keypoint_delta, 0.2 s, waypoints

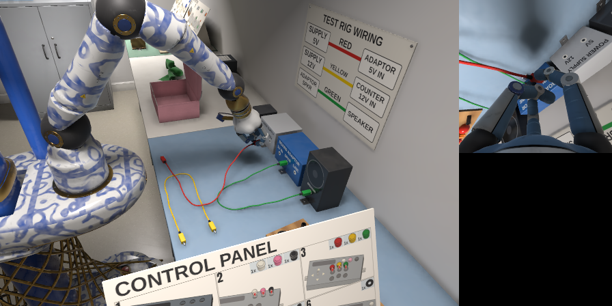R 108 564 825, 36 89 27, 72 -45 53, 15, tips 0 24 113, 11 0 142, -12 -1 141. Base. Camera 669, 2 60 80, 100 -4 0

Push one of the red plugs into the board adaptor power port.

R543520500507502485521498475t500500500i475498484m524497485 B500500500
